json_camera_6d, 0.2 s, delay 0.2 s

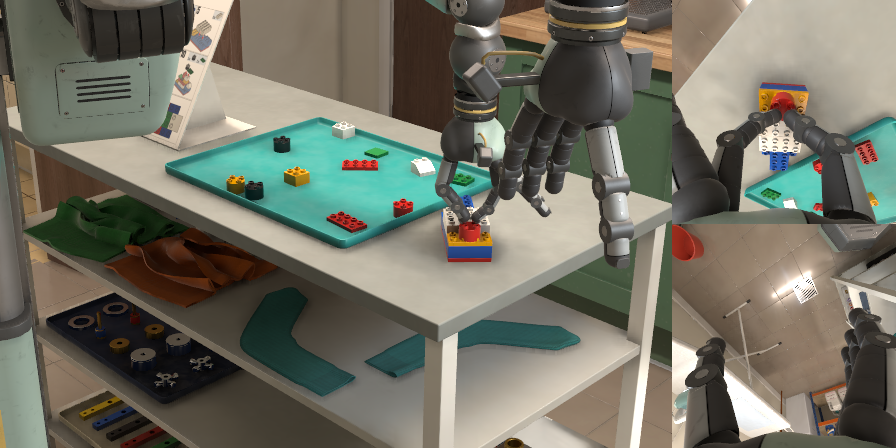R 194 -11 911, 1 92 40, -29 -38 88, 126, tips 0 -75 145, 23 74 147, 0 74 147, -23 74 147. L 194 -18 1598, 0 91 41, -100 0 1, 1, tips 0 9 144, 23 -104 128, 0 -10 147, -23 -102 130. Base. Camera 702, -1 -92 -40
{"right": {"position": [0.194, -0.011, 0.911], "rotation": [-0.956, 0.123, -0.265, -0.292, -0.384, 0.876], "gripper": 0.126, "thumb": [0.000, -0.075, 0.145], "index": [0.023, 0.074, 0.147], "middle": [0.000, 0.074, 0.147], "ring": [-0.023, 0.074, 0.147]}, "left": {"position": [0.194, -0.018, 1.598], "rotation": [-0.010, 0.407, -0.913, -1.000, -0.001, 0.011], "gripper": 0.001, "thumb": [0.000, 0.009, 0.144], "index": [0.023, -0.104, 0.128], "middle": [0.000, -0.010, 0.147], "ring": [-0.023, -0.102, 0.130]}, "base": [0.000, 0.000, 0.000]}

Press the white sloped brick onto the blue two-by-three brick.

{"right": {"position": [0.192, -0.012, 0.910], "rotation": [-0.957, 0.125, -0.264, -0.291, -0.384, 0.876], "gripper": 0.126, "thumb": [0.000, -0.075, 0.145], "index": [0.023, 0.074, 0.147], "middle": [0.000, 0.074, 0.147], "ring": [-0.023, 0.074, 0.147]}, "left": {"position": [0.192, -0.036, 1.590], "rotation": [-0.008, 0.407, -0.914, -1.000, -0.001, 0.009], "gripper": 0.004, "thumb": [0.000, 0.012, 0.145], "index": [0.023, -0.104, 0.128], "middle": [0.000, -0.010, 0.147], "ring": [-0.023, -0.104, 0.128]}, "base": [0.000, 0.000, 0.000]}
